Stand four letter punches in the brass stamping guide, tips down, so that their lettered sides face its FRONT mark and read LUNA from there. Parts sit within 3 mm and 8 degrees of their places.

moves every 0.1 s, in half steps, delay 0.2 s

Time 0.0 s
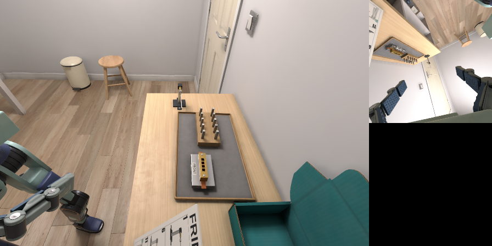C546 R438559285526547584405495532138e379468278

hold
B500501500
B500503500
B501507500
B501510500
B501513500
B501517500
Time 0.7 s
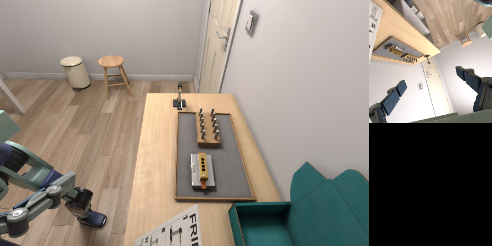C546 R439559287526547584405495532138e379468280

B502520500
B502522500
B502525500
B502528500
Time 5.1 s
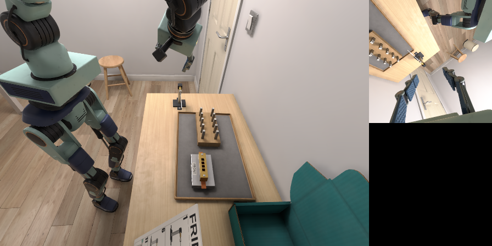C546 R491564389486579559407469519069e426474381

R593542538434476506500
R590548536436476496500
R592558536437474487500
R588570536439472479500
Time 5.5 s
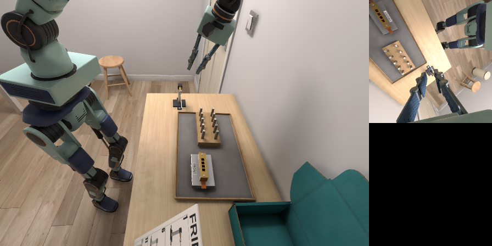C546 R511571398470594513407468518024e445488397

R584582533446472473500
R570594527456474474500
R555600520469478475500
R537600511480484481500
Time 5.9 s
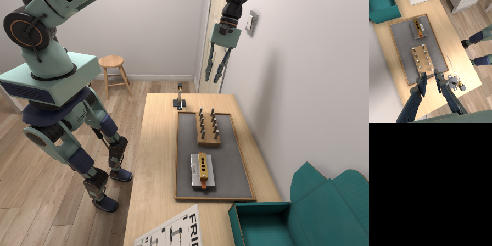C546 R530587405486594469401488509024e454504418

R519588505490490488500
R508568499495494495500
R502542498
R500522498
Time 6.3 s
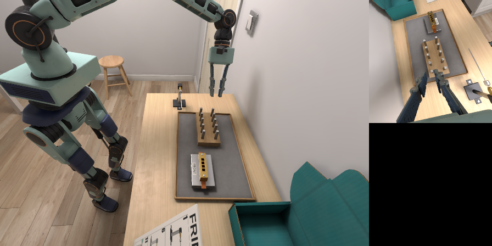C546 R537607408499589455400499500024e455514429

hold
hold
hold
hold
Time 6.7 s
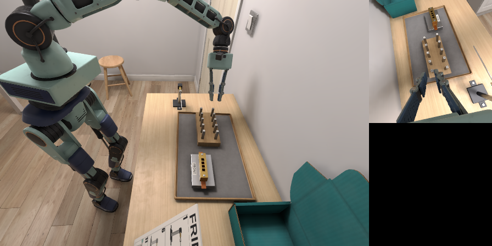C546 R537610408500589455400500500024e456517430

R497516494500502498500
R494534489
R493546487500502500500
R494546489
R497542494
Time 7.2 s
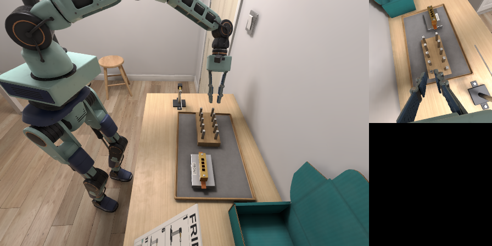C546 R537614407500589455400501500024e456518430

R500532500
R500518500
R500506500
hold
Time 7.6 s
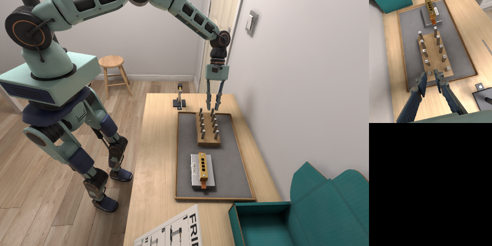C546 R536623405499589455400500501024e458522430

hold
hold
R500500500500500500476
hold
hold
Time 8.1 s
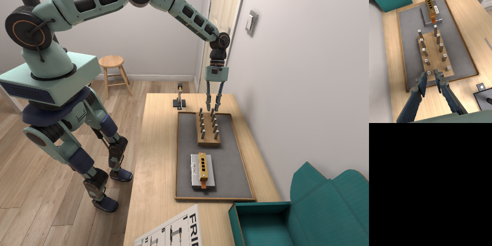C546 R536624405500589455400500501024e458522430

hold
hold
hold
R500490500
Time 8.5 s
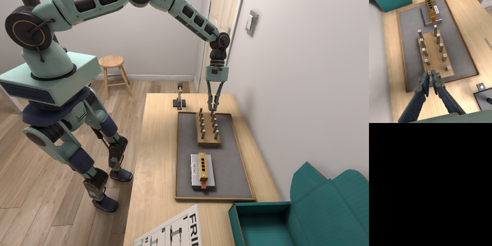C546 R536624405500589455400500501009e458522430

R500472500
R500448500
R502426500
R498414488
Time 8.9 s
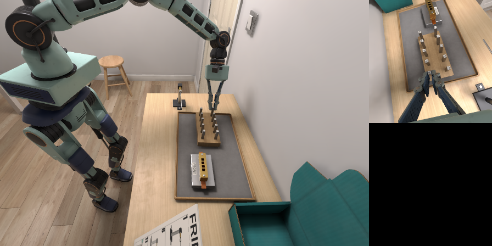C546 R536621405500589455400500501009e457521430

R494416467
R487436441
R482460416
R478482402
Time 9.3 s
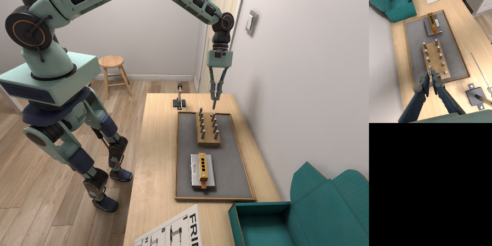C546 R535604402500589455400501501009e454510428

R477492399
R477496399
R476498397
R477500399
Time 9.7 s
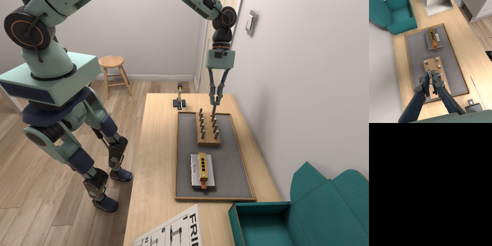C546 R530599380500590455400500501009e451499418

R476498397
R476498397
R477498399
R477504399
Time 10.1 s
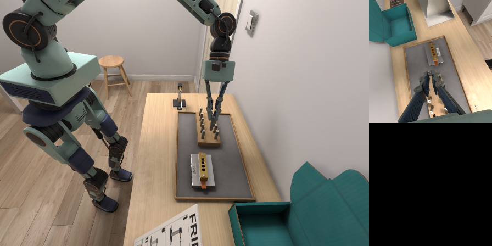C546 R525599360499589455400500501009e450496410

R477512400
R480524414
R486538437500500500500
R491544465
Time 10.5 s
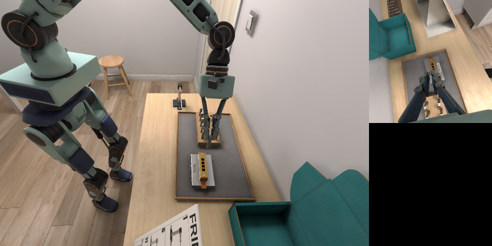C546 R519600335499590455400500501009e451496398

R497540486
R500526498
R500512500
hold
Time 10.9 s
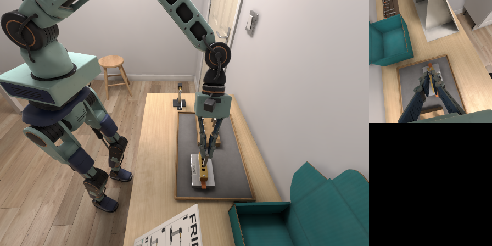C546 R518608328499590456400500502009e453500395

hold
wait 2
R500502500
R500506500
R500510500
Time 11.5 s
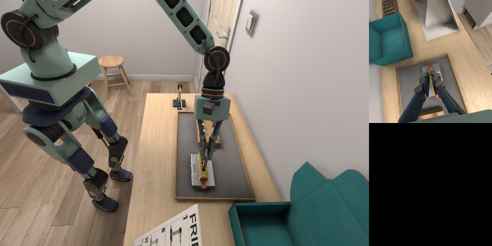C546 R518610328499589455400500501009e454500395

R500510498
R500510498
R500512500
R500512502
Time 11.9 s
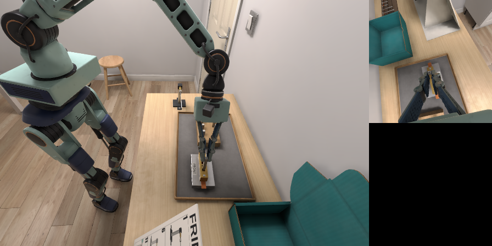C546 R518612328499589455400500501009e454501395

R500512500
R500510500
R500510500
R500512500
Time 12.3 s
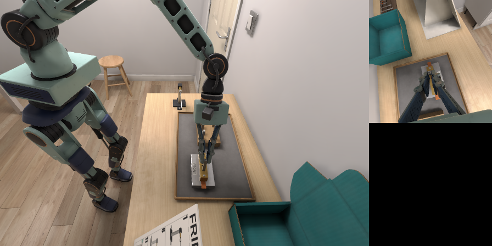C546 R518614328499589455400500501009e455503395

R500512500
R500512500
R498510500
R498510500
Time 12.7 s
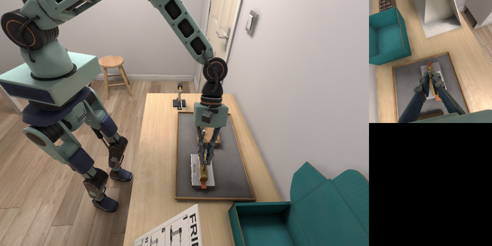C546 R518617328499589455400500501009e456504395

R498512500
R498512500
hold
hold
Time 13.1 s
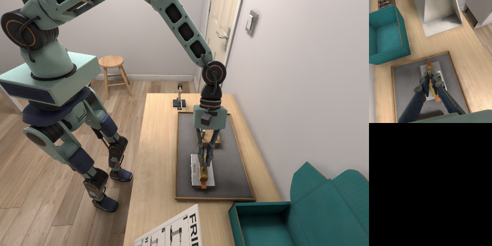C546 R518619328500589455400500501009e457506395

R498502500500500500516
hold
hold
R502500500
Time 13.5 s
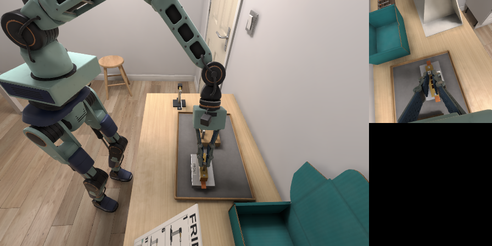C546 R518620328500589455400500501022e457506395

R502496500
R500482500
R503462504
R508444519
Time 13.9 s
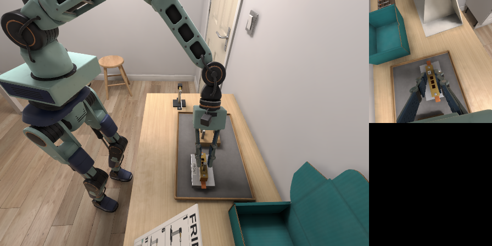C546 R518619328500589455400500501025e457506395

R517440537e486472511
R526458564
R536482581500500502500
R540496592
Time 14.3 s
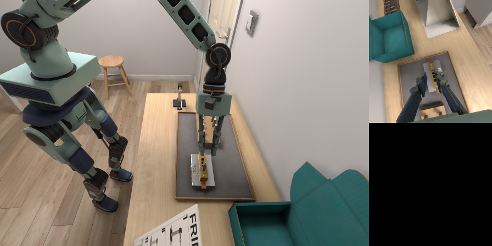C546 R520608334500589455400501501025e454500397

R538504593
R538508593
R537516587
R533524577
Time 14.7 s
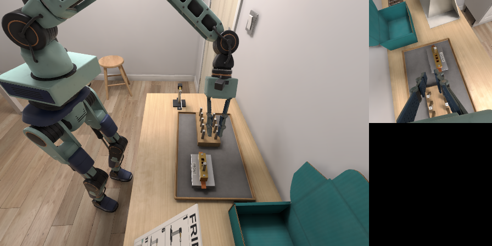C546 R529607354499589455400500501025e455503405

R525530558
R515530534
R505526513
R501514504
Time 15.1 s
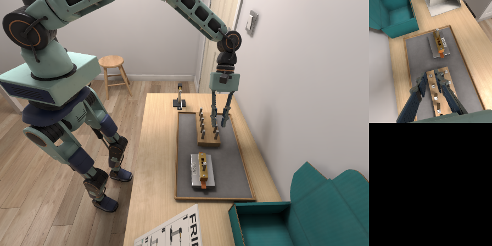C546 R535612369499589455400500501025e458510413

R500506502
hold
hold
hold
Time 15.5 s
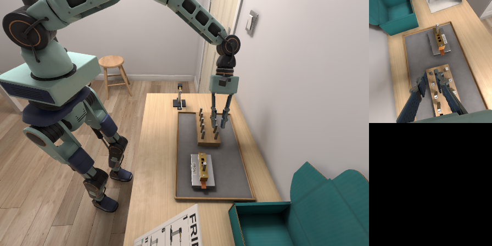C546 R535615370499589455400500501025e459513413

R502510498500502500500
R502522498
R502530498
R500532500
R500528500
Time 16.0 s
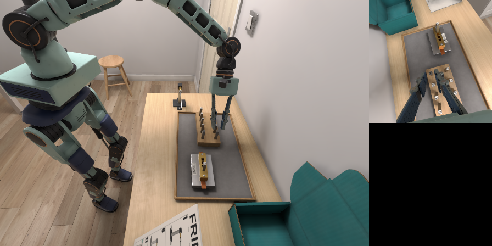C546 R536618369499589455400500502025e460516413

R500520500
R500512500
R500506500
hold
